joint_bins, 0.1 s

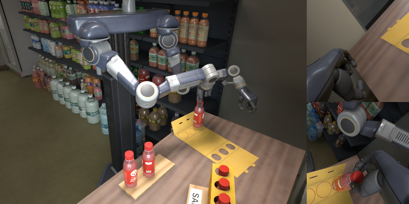R joints -22 64 -60 57 84 -81 -63, 338 230 175, -1 -1 -100, -67 74 0, 23, tips 15 27 124, 23 63 125, 5 66 125, -10 42 56, -22 42 51. L joints 53 24 -13 84 40 -75 -48, 503 435 112, 17 -3 -99, -97 16 -17, 22, tips 16 -21 107, 17 -73 107, 6 -43 74, -10 -40 66, -22 -39 60. Torso joints 629. Base. Camera 971 -605 735, -68 55 -48, 63 78 1

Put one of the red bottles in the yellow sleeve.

123 130 129 121 130 126 121 22 128 128 128 128 128 128 128 128 128 128 128 128 128 128 128 128 128 128 128 128 128 128 58 128 128 128 128 128 128 128 128 128 128 128 128 128 128 128 128 128 128 128
